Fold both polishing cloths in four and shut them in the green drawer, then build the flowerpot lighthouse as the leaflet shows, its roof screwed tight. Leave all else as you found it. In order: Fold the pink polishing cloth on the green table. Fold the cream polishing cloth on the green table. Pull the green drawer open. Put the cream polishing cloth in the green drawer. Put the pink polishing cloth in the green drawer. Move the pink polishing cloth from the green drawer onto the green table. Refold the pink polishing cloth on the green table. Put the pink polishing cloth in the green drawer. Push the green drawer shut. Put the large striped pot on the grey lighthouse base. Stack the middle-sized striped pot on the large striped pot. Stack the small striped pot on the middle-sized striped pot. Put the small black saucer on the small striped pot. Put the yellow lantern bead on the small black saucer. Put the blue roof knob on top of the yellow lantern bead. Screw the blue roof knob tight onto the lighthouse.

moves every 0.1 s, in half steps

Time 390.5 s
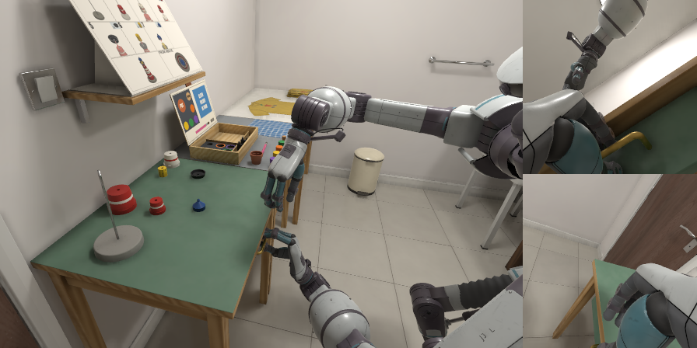C530 R521604409500600500431500428034t521531653i530585655m506585654e598570524 L508655422405482524483598505016t521461653i530425655m506424654e578650307

hold
R496502501
R494502501
Lt497512502
hold
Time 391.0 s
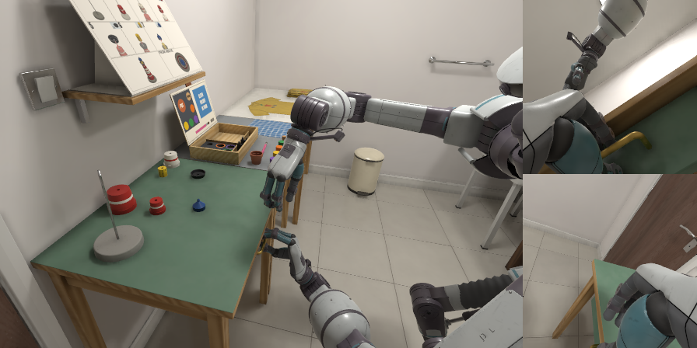C530 R520605409500600500431500428034t521531653i530585655m506585654e598570523 L508656422404483524483598504018t521463654i530425655m506424654e578650307

R498502499 L487502499t497511502
Lt497510502
L485502500
L484504500t498508501
L482502501t498507501
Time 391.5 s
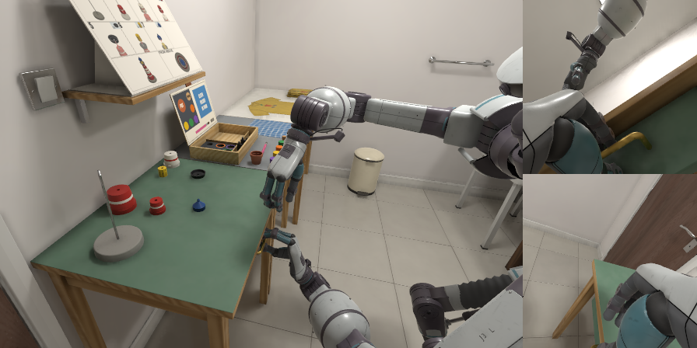C530 R520605409500600500431500428034t521531653i530585655m506585654e598570523 L508656423404483524483599504019t521463654i530425655m506424654e578650307

L480502501
L480502501t498506501
R498502500 L482502501t499506501
L477500500t499506501
L475500500t499506501
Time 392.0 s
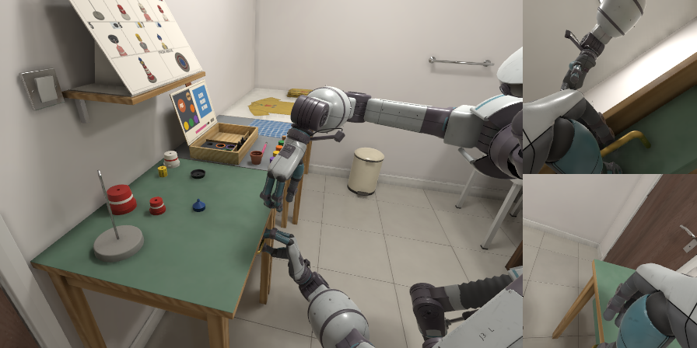C530 R520605409499600500431500428034t521531653i530585655m506585654e598570523 L507656423404483524484599504017t520461654i530425655m506424654e578650307

L498500499500500500500t499506501
hold
Lt500504500
Lt501501500
